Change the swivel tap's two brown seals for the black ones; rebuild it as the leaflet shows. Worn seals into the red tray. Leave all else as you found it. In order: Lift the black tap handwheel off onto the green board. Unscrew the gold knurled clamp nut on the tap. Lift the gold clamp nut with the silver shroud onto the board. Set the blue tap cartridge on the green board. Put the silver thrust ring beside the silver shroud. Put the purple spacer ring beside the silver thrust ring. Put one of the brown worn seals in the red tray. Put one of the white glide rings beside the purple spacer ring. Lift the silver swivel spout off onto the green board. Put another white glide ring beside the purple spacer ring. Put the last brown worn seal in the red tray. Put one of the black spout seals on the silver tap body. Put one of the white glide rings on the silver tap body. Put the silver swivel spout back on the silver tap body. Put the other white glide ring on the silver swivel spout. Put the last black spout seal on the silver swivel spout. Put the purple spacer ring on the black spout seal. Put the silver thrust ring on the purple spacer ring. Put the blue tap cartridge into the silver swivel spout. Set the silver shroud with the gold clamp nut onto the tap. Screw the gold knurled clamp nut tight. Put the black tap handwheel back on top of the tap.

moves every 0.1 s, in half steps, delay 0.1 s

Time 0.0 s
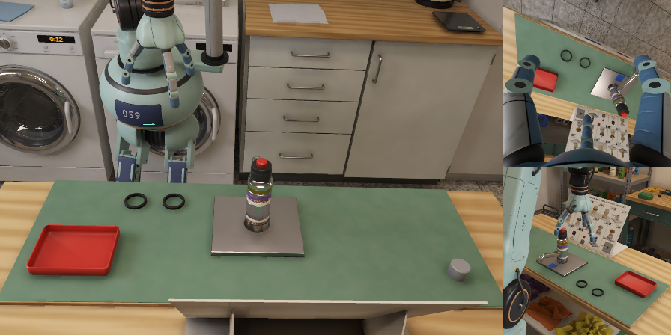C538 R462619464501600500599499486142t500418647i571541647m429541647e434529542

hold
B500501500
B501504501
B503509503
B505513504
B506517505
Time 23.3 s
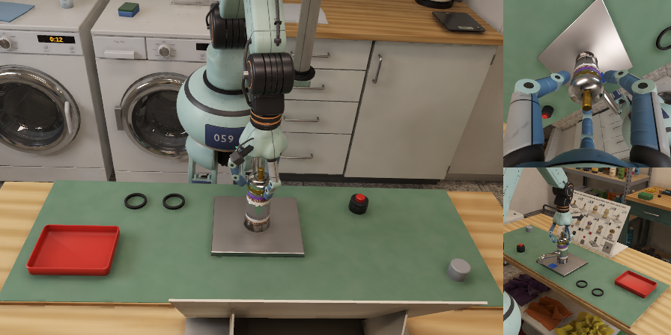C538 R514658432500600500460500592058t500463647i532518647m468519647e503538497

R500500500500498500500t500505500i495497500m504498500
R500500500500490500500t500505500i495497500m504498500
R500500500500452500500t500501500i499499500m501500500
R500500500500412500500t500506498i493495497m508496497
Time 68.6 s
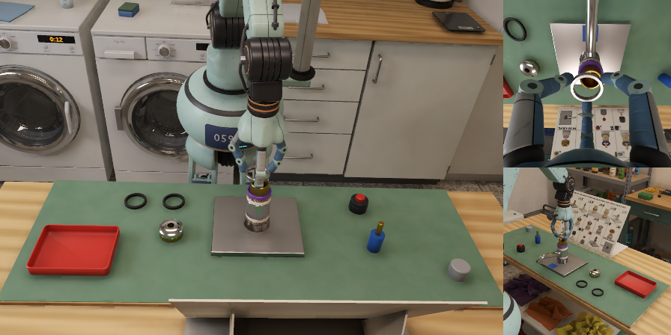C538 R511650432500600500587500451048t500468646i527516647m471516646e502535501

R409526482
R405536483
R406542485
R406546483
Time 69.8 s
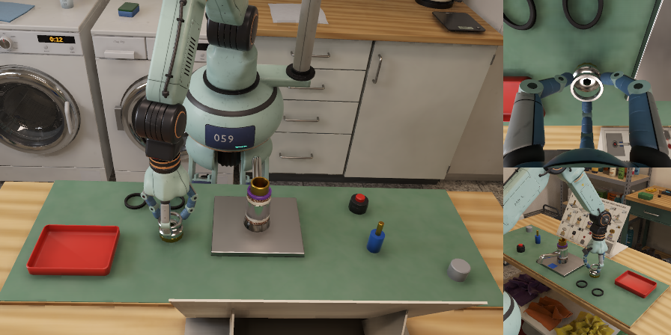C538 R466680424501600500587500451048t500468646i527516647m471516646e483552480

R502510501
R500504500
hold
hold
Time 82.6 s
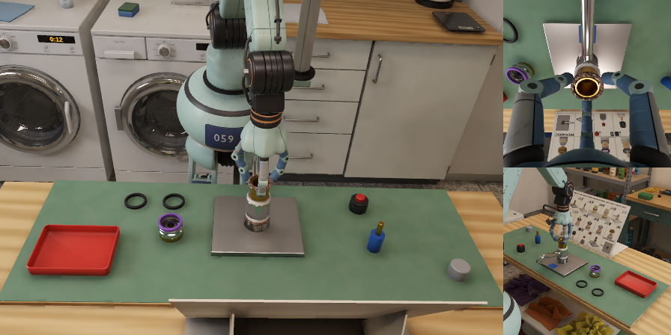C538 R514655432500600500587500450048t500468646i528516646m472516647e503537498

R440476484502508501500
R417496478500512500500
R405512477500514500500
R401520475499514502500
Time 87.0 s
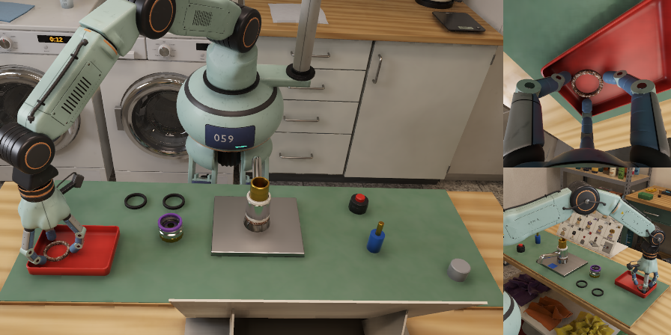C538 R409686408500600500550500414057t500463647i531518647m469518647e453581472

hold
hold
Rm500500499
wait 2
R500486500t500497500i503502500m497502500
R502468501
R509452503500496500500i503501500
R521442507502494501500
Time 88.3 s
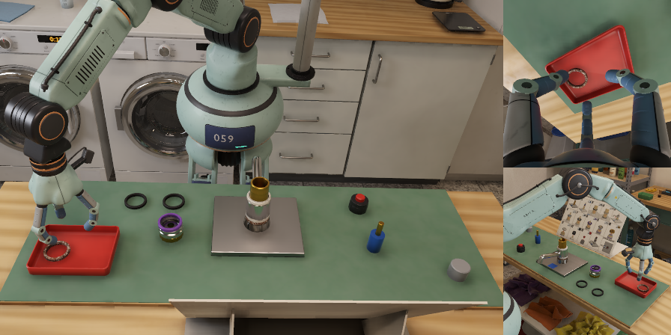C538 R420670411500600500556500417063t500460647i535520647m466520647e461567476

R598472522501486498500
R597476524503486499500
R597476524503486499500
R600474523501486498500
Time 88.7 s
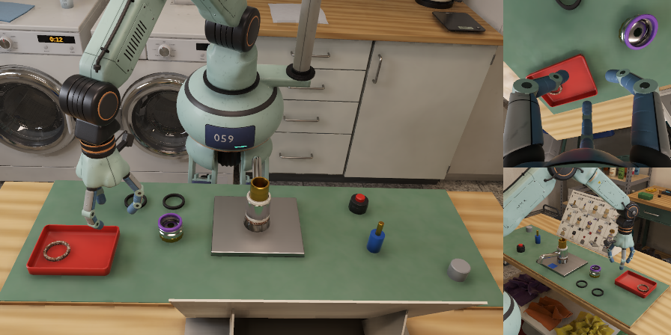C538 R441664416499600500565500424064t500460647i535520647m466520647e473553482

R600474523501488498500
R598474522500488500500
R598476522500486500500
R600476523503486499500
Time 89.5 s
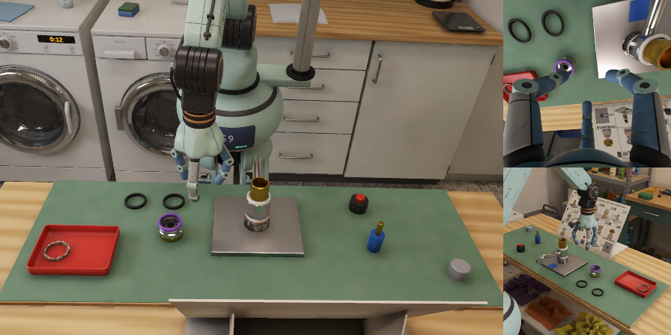C538 R486653425499600500579501439064t500460647i535520647m466520647e493538495

R598482522501488498500
R594490523501488498500
R576508519501488498500
R551528511501492498500
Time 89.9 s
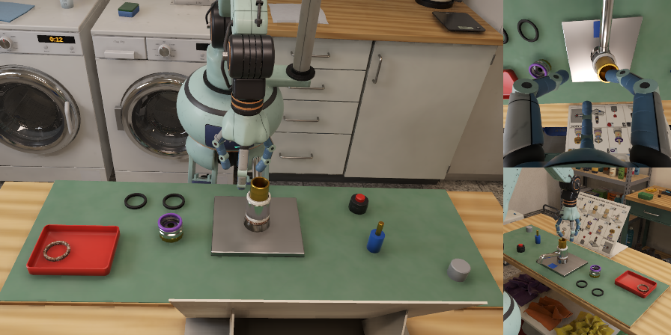C538 R507649430499600500585500447064t500460647i535520647m466520647e501535501

R526548504501496498500
R508560501
R500560500
R500552500
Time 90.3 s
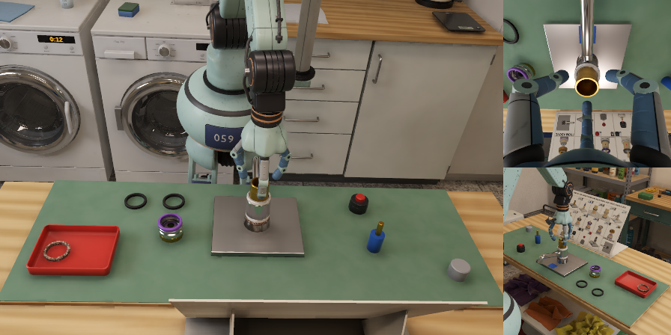C538 R514656432500600500587500450064t500460647i535520647m466520647e504538496

R500536500
R500522500
hold
hold
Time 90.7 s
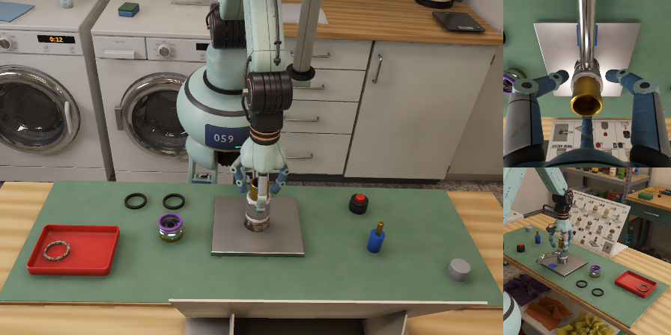C538 R514667432500600500587500450064t500460647i535520647m466520647e504541492

R500500500
hold
Rt500505500i495498500m504498500
hold
Rt500505500i495498500m504498500
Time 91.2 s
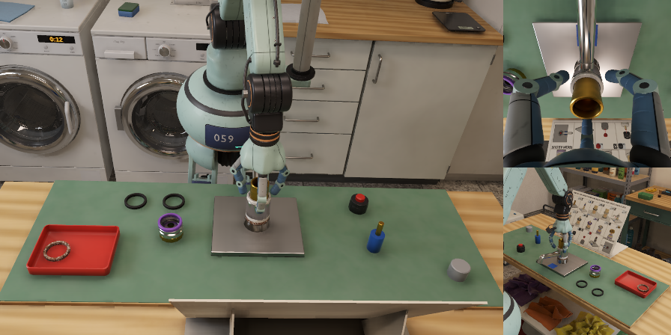C538 R514667432500600500587500450060t500463647i533519647m467519647e504541491

Rt500505500i496497500m504497500
Rt500505500i496497500m504497500
Rt500505500i496497500m504498500
R500498500t500501500i499500500m501500500
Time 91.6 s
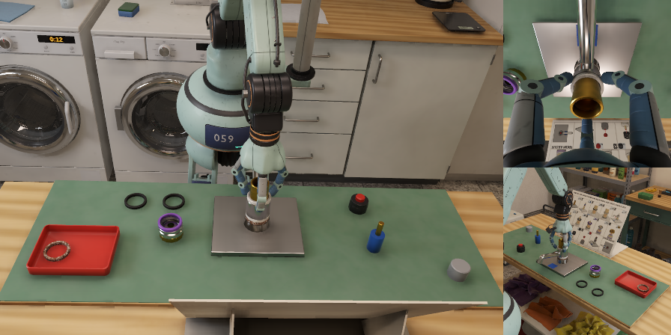C538 R514667432500600500587500450050t500468647i528516647m470517647e504541491

R500492500t500504498i495497498m505497498
R500482500t500506498i492496497m508495497
R500464500
R500448500i493496498
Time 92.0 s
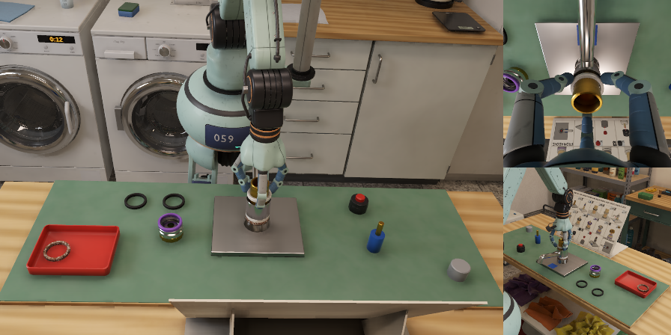C538 R514664432500600500587500450048t500469646i527516646m471517646e504540493

R500440500
R496442499
R479456495
R458478492
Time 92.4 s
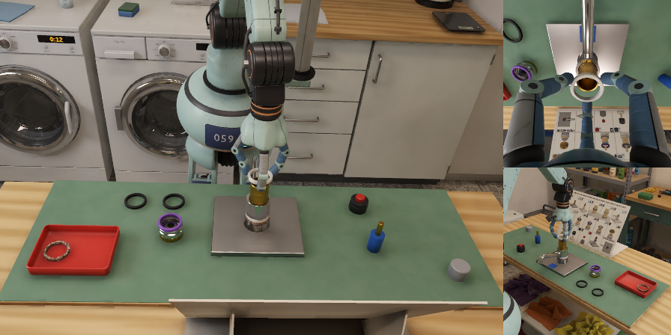C538 R514652432500600500587500450048t500469646i527516646m471517646e503536500

R436502489
R418522485
R411534483
R411540483
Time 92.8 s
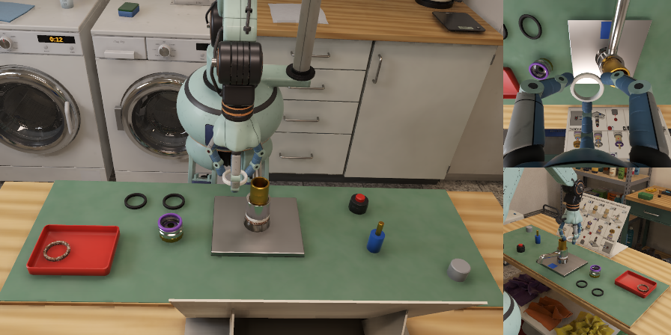C538 R498653429501600500587500450048t500469646i527516646m471517646e498536499

R412542485
R412544485
R415550484
R420554486
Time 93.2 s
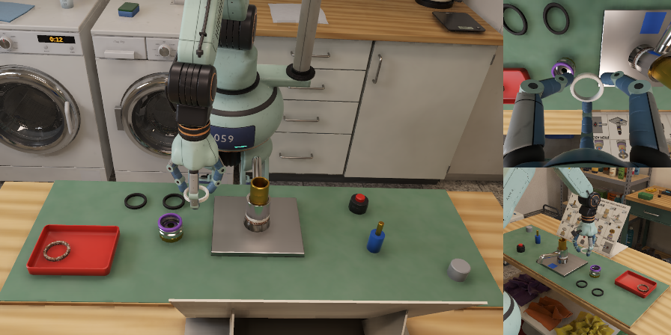C538 R479663426501600500587500450048t500469646i527516646m471517646e491541491

R438554490
R460552493
R482542496
R496530499
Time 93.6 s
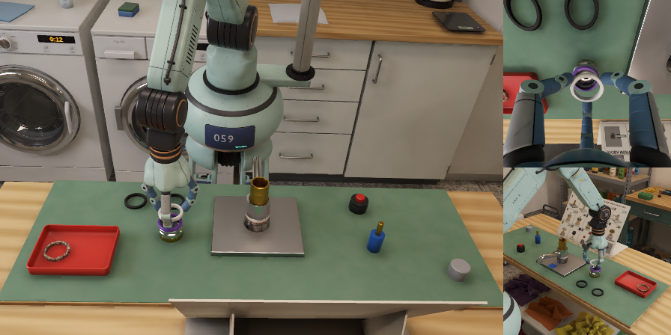C538 R467674424500600500587500450048t500469646i527516646m471517646e484549483

R500518500
R500512500
R500506500
hold
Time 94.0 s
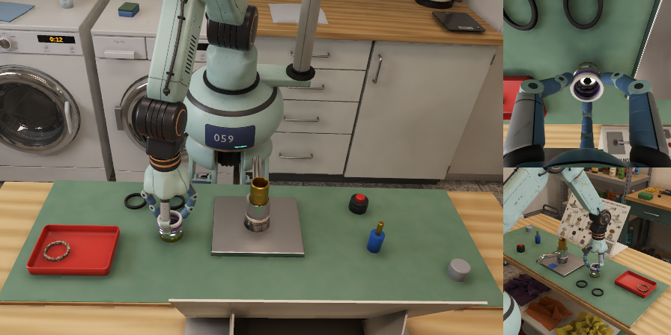C538 R466678424500600500587500450048t500469646i527516646m471517646e483551481

hold
Rt500503499i497498499m503497499
Rt500501500i500500501m501500500
Rt500498500i502501500m498501500
Rt500496500i504502500m497502500
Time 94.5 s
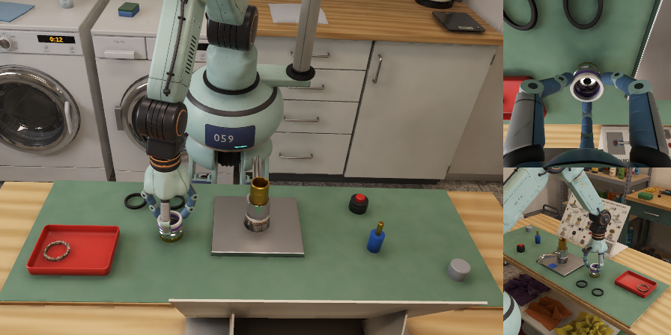C538 R466678424500600500587500450049t500468646i528516647m471517646e483551481

Rt500492500i506504500m494503500
hold
Rm498501500
hold
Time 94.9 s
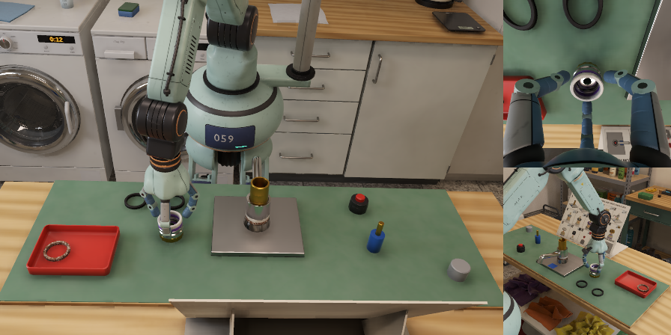C538 R466678424500600500587500450061t500461647i533519647m466520647e483551481

hold
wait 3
R500486500t500499500i501501500m499501500
R502470501
R509454503
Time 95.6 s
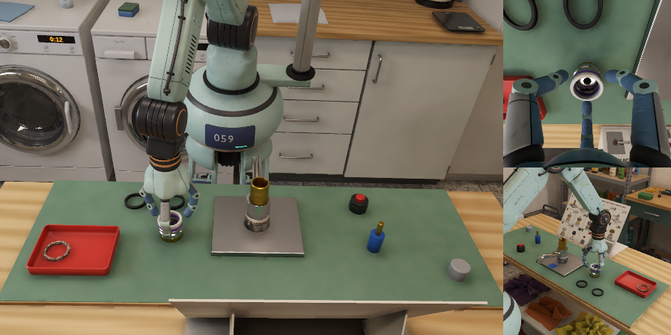C538 R466677424500600500587500450064t500460647i534520647m465520647e483551481

R523442506i501500500
R547438510
R570444513
R583452515
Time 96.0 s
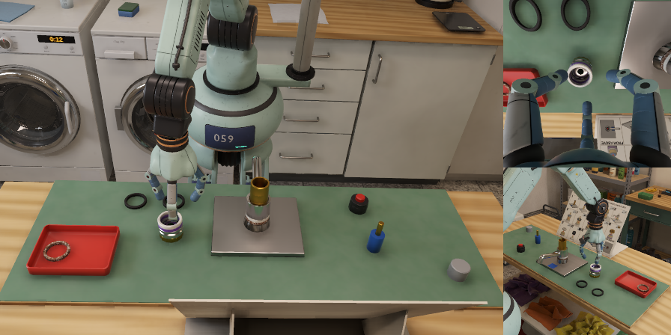C538 R472665425500600499587500450066t500459647i535520647m465521647e487544488

R588456515
R590460515
R590462515
R592466516
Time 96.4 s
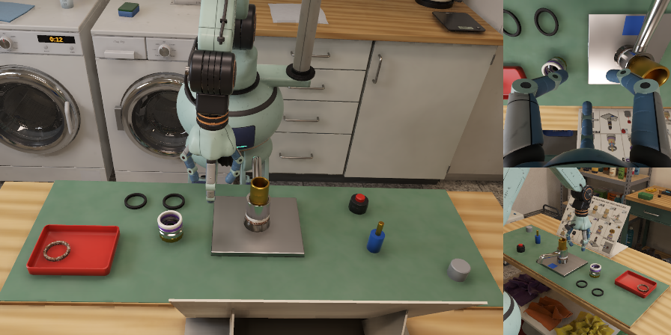C538 R489656428499600499587500450066t500459647i535520647m465521647e495538496

R588474515
R573492514
R554510510
R530534504
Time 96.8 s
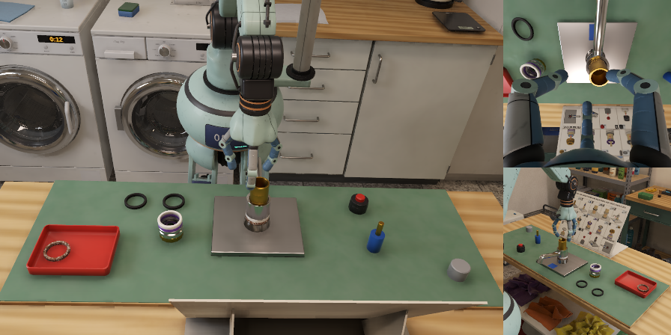C538 R510650431499600500587500450066t500459647i535520647m465521647e501535501

R511554499
R502564501
R500564500
R500556500
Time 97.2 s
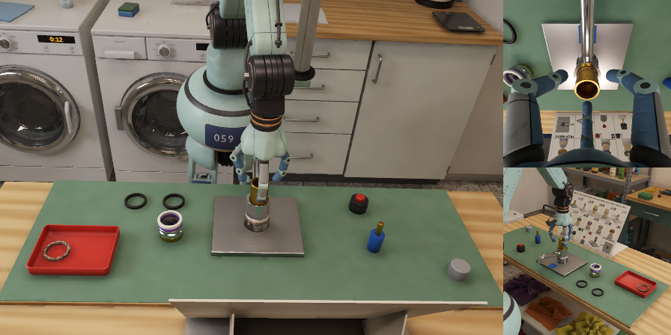C538 R514660432500600500587500450066t500459647i535520647m465521647e504539495

R500546500
R500532500
R500520500
R499510502
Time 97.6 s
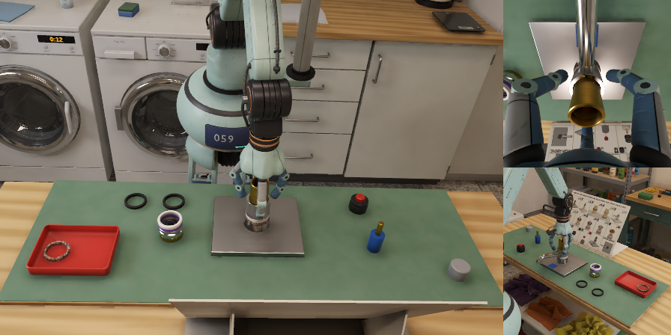C538 R514671432500600500587500450066t500459647i535520647m465521647e505543489

hold
R500500500
hold
Rt500505500i495497500m504497500
hold
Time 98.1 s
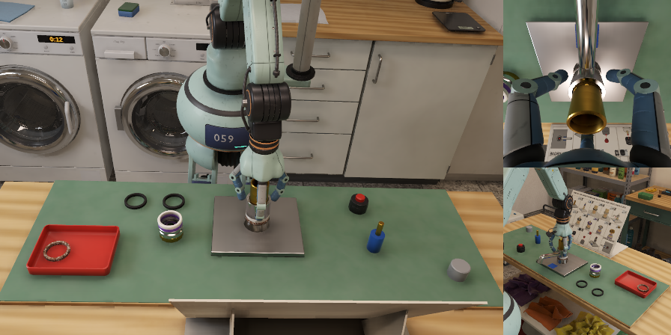C538 R514672432500600500587500450066t500459647i535520647m465521647e505543489

Rt500505500m504497500
Rt500505500i495497500m504498500
Rt500505500i495497500m504498500
Rt500505500i495497500m504498500
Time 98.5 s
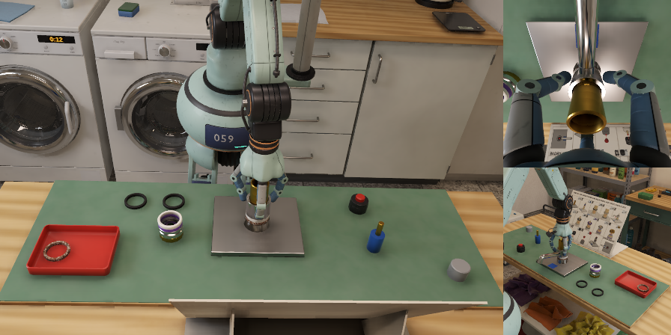C538 R514672432500600500587500450054t500465647i530517647m469518647e505543489

Rt500501500i498499500m502499500
Rt500511496i486492494m515492495
Rt500522491i473484486m527484487
Rt500529487i465480479m535480480
Rt500527488i466481480
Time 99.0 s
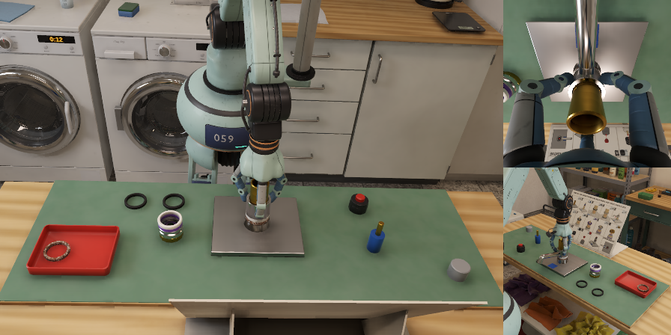C538 R514672432500600500587500450047t500469646i527515646m471517646e505543489

R500496500
R500490500
R500480500
R498464499
R498452499
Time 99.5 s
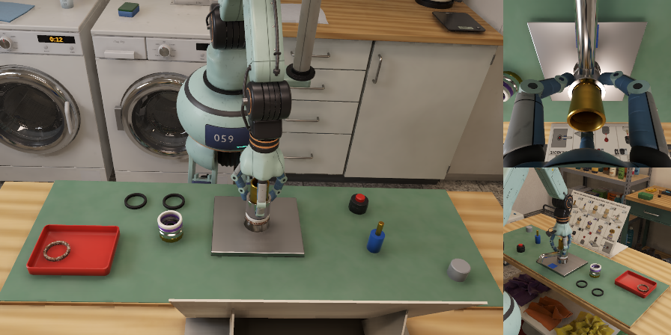C538 R514671432500600500587500450047t500469646i527515646m471517646e505543490

R499446497i467485481m533478480
R499446497i467488482m531475480
R499446497i467490482m530472480
R499444497
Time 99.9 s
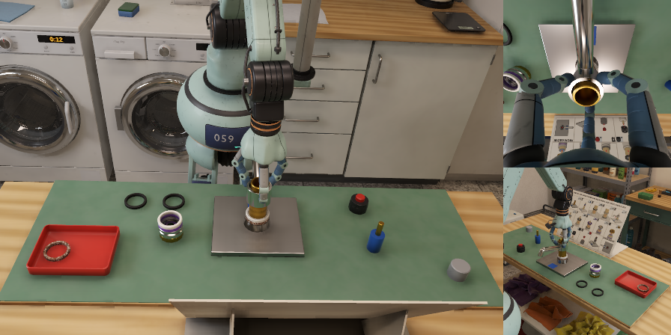C538 R515660432500600500587500450045t500469646i525510645m474521646e504538496

R499444497i468492483m529471480
R501446496
R515458492i468492483m529470480
R536478487497500501500
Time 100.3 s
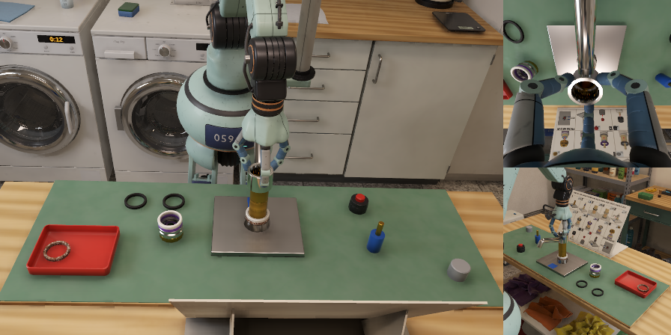C538 R515649432500600500587500450045t500469646i524511645m472520646e503535502

R560508484i472492485
R575528483498500499500i475491486m535474480
R582540481496500499500
R585548480496500499500
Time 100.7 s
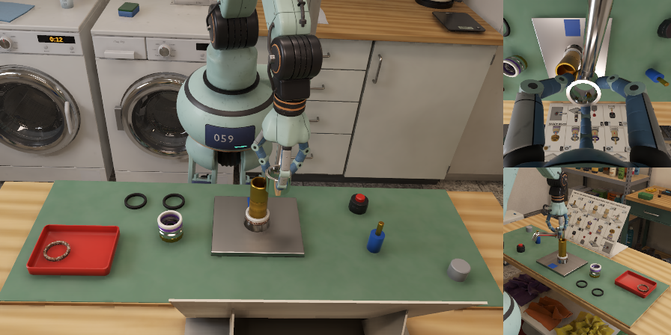C538 R526650429500600498587499450045t500470646i519514644m466516647e507537499

R583554479496498499500i477489487m537475479
R578558482496500499500
R568566485494500498500
R558574486
